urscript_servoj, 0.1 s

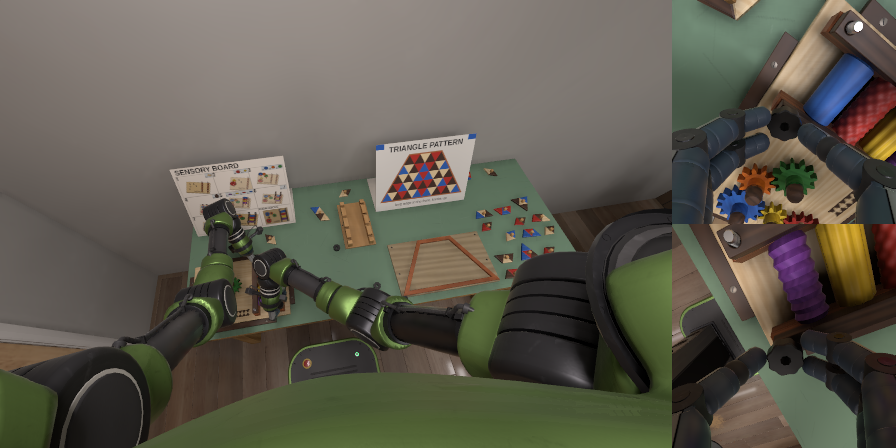R joints -49 17 59 36 -93 62, 328 155 86, 1 0 -100, 95 -30 0, 27, tips 0 -23 145, 12 21 146, -12 22 146. L joints 6 22 53 15 -112 24, 521 244 98, 1 1 -100, -87 -49 -1, 21, tips 0 20 144, 12 -19 146, -12 -18 145. Torso joints 837. Base. Camera 101 -8 1025, 48 -8 -88, -16 -99 0
servoj([-0.8474, 0.3003, 1.0220, 0.6247, -1.6282, 1.0846]) # right
rq_move(200) # right
set_thumb([0.000, -0.023, 0.145]) # right
set_index([0.012, 0.021, 0.146]) # right
set_middle([-0.012, 0.022, 0.146]) # right
servoj([0.1090, 0.3919, 0.9254, 0.2680, -1.9493, 0.4197]) # left
rq_move(212) # left
set_thumb([0.000, 0.020, 0.144]) # left
set_index([0.012, -0.019, 0.146]) # left
set_middle([-0.012, -0.018, 0.145]) # left
set_torso([0.837])
set_base([0.000, 0.000, 0.0000])

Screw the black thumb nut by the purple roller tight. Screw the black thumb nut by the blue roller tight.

servoj([-0.8307, 0.1805, 1.1800, 0.7200, -1.3191, 1.5357]) # right
rq_move(212) # right
set_thumb([0.000, -0.019, 0.145]) # right
set_index([0.012, 0.017, 0.146]) # right
set_middle([-0.012, 0.018, 0.146]) # right
servoj([0.1799, 0.2905, 1.0799, 0.5824, -1.7539, 0.9958]) # left
rq_move(206) # left
set_thumb([0.000, 0.022, 0.144]) # left
set_index([0.012, -0.020, 0.145]) # left
set_middle([-0.012, -0.020, 0.145]) # left
set_base([0.000, 0.000, 0.0001])
